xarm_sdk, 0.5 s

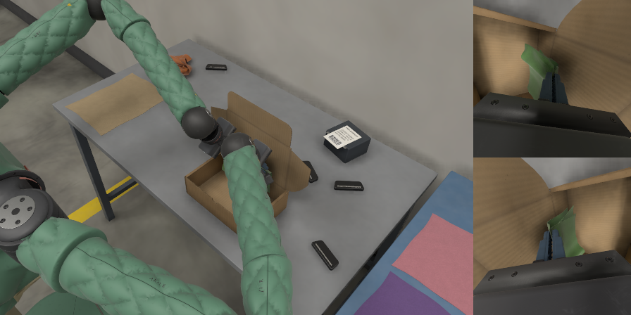R 670 -389 171, 57 4 -82, -82 0 -57, 4. L 669 -260 169, 56 -5 -82, 83 -1 56, 3. Base. Camera 25 -889 1052, 51 48 -72, 69 -72 1
right.set_servo_cartesian([669.8, -388.6, 170.6, -145.2, 2.2, -88.7])
right.set_gripper_position(32)
left.set_servo_cartesian([668.5, -259.8, 168.8, 145.6, 2.3, 87.9])
left.set_gripper_position(25)
base.move(0.0, 0.0, 0.0)

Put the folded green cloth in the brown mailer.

right.set_servo_cartesian([677.1, -389.3, 141.3, -141.8, 2.1, -88.5])
right.set_gripper_position(0)
left.set_servo_cartesian([675.5, -259.5, 138.8, 142.0, 2.3, 87.6])
left.set_gripper_position(41)
